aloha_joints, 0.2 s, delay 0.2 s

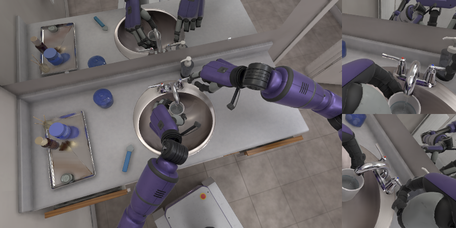R joints 60 50 -52 110 49 -77 32, 803 -348 70, 1 -7 -100, 96 28 -1, 0, tips 57 137 165, 52 186 215, 10 71 112, -17 65 102, -38 65 95. L joints 43 5 -55 98 2 -74 94, 806 -156 -1, 22 -60 -77, -94 -34 0, 73, tips 26 -31 218, 41 -130 220, 11 -130 219, -18 -75 98, -39 -73 89. Torso joints 399. Camera 523 83 963, 27 -20 -94, -50 -86 4
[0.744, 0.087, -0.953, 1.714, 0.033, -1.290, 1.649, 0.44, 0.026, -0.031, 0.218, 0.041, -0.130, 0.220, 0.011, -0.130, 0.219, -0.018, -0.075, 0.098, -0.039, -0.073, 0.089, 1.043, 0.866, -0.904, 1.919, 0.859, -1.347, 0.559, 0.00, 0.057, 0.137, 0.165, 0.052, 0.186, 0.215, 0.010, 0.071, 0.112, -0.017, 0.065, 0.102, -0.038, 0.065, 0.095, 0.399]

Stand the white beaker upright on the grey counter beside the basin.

[0.745, 0.087, -0.952, 1.714, 0.035, -1.290, 1.648, 0.35, 0.027, -0.049, 0.215, 0.041, -0.121, 0.218, 0.011, -0.121, 0.217, -0.018, -0.075, 0.098, -0.038, -0.072, 0.089, 1.053, 0.846, -0.904, 1.876, 0.845, -1.340, 0.553, 0.00, 0.057, 0.137, 0.165, 0.049, 0.196, 0.212, 0.010, 0.071, 0.111, -0.017, 0.065, 0.103, -0.038, 0.065, 0.095, 0.399]
